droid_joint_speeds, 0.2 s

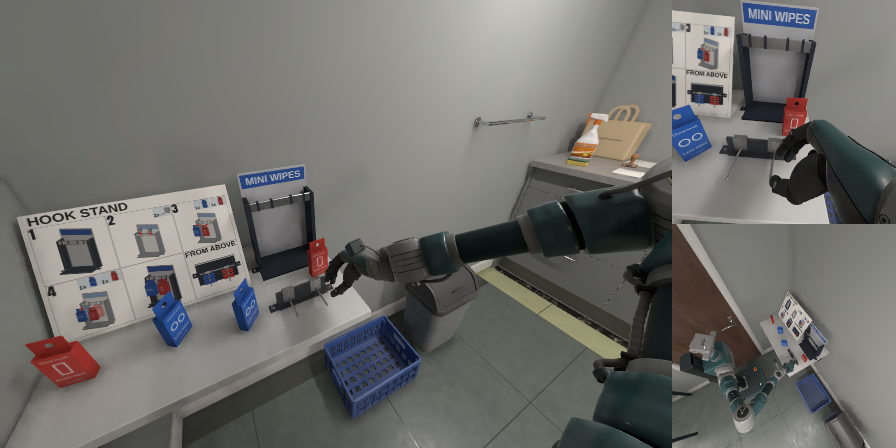R joints -29 122 10 123 -141 15 -63, 523 -206 89, 17 51 -84, 98 -19 8, 27, tips 15 26 124, 24 68 125, 6 67 125, -10 40 66, -21 39 60. Torso joints 581. Base. Head -24 30. Camera 135 -42 508, 79 -35 -50, -41 -91 0

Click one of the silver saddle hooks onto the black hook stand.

[-0.67, 0.92, 0.93, -0.09, 0.00, 0.95, -0.20, 0.70, 0.000, 0.000, 0.000, 0.000, 0.000, 0.000, 0.000, 0.000, 0.000, 0.000, 0.000, 0.000, 0.000, 0.000, 0.000, -0.006, 0.000, 0.000, 0.00, 0.00, 0.00]
